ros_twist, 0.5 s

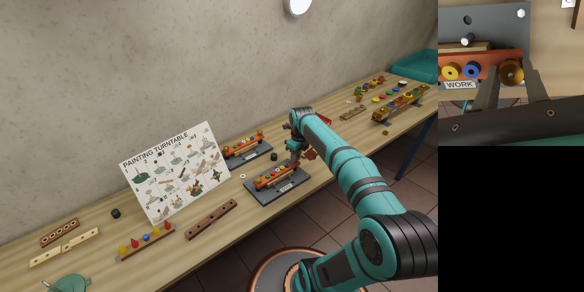R 419 167 92, 0 0 -100, 88 -47 0, 30. Base. Camera -401 145 840, 69 34 -64, 36 -93 -11

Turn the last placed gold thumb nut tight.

twist: {linear: {x: 0.001, y: 0.000, z: 0.000}, angular: {x: 0.00, y: 0.00, z: -0.54}}
gripper: {position: 0.000}
cmd_vel: {linear: {x: 0.000, y: 0.000}, angular: {z: 0.000}}
